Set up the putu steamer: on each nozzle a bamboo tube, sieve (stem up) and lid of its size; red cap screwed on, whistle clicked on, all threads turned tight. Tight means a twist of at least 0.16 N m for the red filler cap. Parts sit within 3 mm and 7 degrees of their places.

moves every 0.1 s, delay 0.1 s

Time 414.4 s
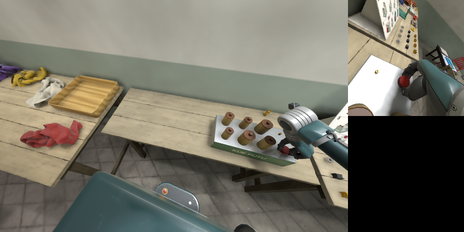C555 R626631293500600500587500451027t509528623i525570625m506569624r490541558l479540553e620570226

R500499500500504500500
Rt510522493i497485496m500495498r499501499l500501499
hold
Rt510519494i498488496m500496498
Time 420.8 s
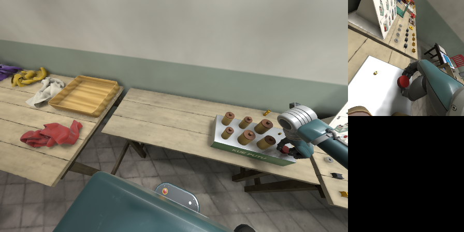C555 R626631294500600500587500450031t509525624i525571625m506570624r490540557l478541552e621569227

R498496501500481499500t504493500i499503500m500505501r500500503l501498503
R498498499501480499500t505501500i498498500m500500501r500500509l501498507
R499499499501480500500t504505500i499495500m500497501r500500508
R499499499500480500500t502505500m500496500
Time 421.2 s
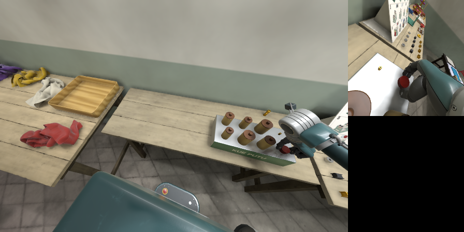C555 R626630294500600500596500472039t513521624i524574625m506575625r490540561l479539555e621568223

R499499499500486500500t501504500i499500500m500495500
Rt500498500i500501500m500498500
R498500500500499500500t500507499i499495499m500496499r500500499
Rt501518495i499489498m500492497r500500497l500500498
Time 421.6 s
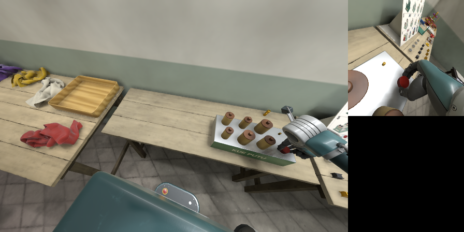C555 R626630294500600500600500491033t515524624i524572626m506571626r490540566l479539559e621566218

R498499500500507500500t502520495i499489498m500491497
R498499500500515500500i499489498m500490497r500500497l501500497
R499499500500520500500t502519494i498488497m500489496r500500497
R498499499500521500500t504522493i498488497m499487496l501501498
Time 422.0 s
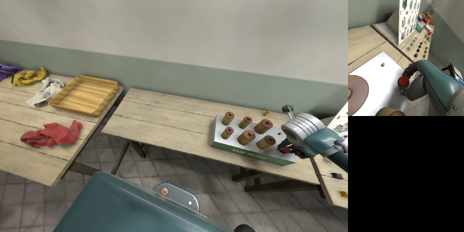C555 R626630294500600500598500481029t514526624i524570625m506571625r490540563l479539557e621567221

R498499499500520500500t506525492i498487496m499486495r500500497l500500498e499502514
R498499499500518500500t508526492i498486496m499485495l500500498
R498499498500515500500r500500497l500500498
R498498498499512500500t510525491l500501498
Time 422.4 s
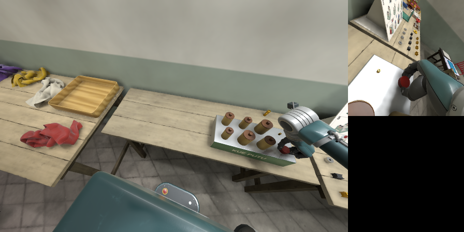C555 R626630294500600500590500456027t510528623i525568625m506571625r490540560l479539554e620569226

R498498498499508500500
Rt513525491i496487496m499484494r500501498l500501498
hold
hold
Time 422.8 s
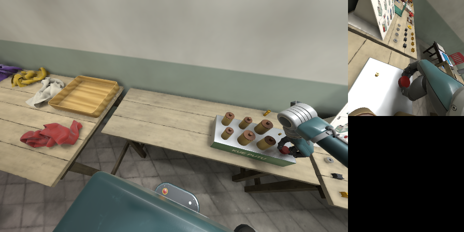C555 R626630294500600500584500446027t509528623i526568625m506571626r490540558l479540552e620570228

R498499499500498500500t509515496i497492498m500490497
R498499499500495500500t500503500i500499500m500498500r500500501l500500501
Rt498499500i500501500m500501500
Rt498499500i500501500m500501500
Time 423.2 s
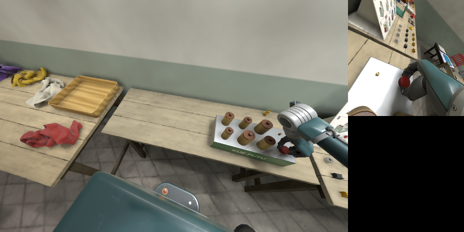C555 R626630294500600500586500450029t511527624i526569625m506572626r491541557l478541551e620570228

R498499500t499499499i500502499m500502499
R499497500t499498500i500502500m500502500
R499486500500498500500t501491500i499507500m500507499r500500502l500500502
R501475504500496499500t505499501i497501501m500497500r499499509l501498507
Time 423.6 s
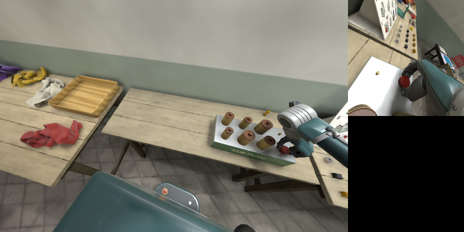C555 R626629294500600500587500450034t510525624i526572625m506575626r491541558l478541552e621569228

R505476521500490499500t505503500i498498500m500497499
R511486539500485500500t504515498i498491499m500491498r500500504l501499503
R514497548500482500500t502502500i500496500m500497500r500501502l500500502
R514505548501481500500t501501500m500499500l500500501e495501526
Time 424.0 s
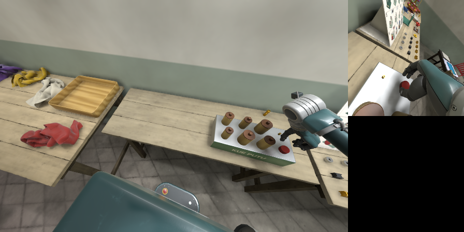C555 R629622303500600499592500462030t514527624i524571625m506572625r490540565l479539559e620568233

R513510546501480499500t501509498i499495499m500495499r500500499l500500499e494502525
R513512544501480499500t500498501i500499500m500499500r500499500l500500501e493504524
R512514543501480499500t500495501m500499501r500499500l500500501e492506523
R512514543501480499500r500500501l500500501e491506524
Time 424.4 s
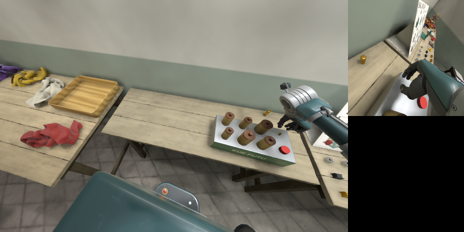C555 R636626324500600499600500492022t515531623i523567625m506568624r490540566l479539559e617570245

R513514543501480500500e490505525
R513514544501480500500e488504528
R514515546501481499500
R513515547501482499500
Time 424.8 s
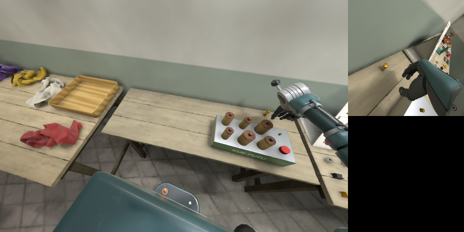C555 R642632342499600499598501520029t515525624i524568625m506569625r490540566l478539560e612571257

R511512541501485499500
R508508531501489499500
R504503516501494499500
hold
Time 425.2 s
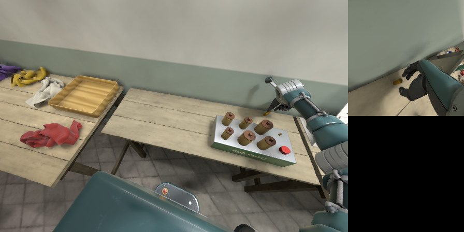C555 R646637358500600499592501538029t515525624i524568625m506569625r490540566l478539560e604573268

R500499499
R499500499501500500500
hold
R498499499
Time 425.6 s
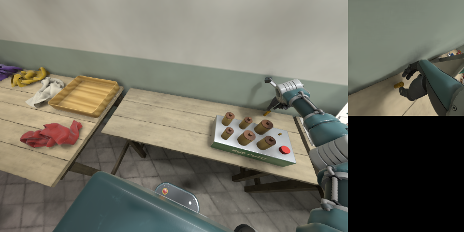C555 R647637358500600500592500539029t515525624i524568625m506569625r490540566l478539560e604573268

hold
hold
R499504497
R500510495t500503500i500497500m500497500
R500515495t500505500i500495500m500495500
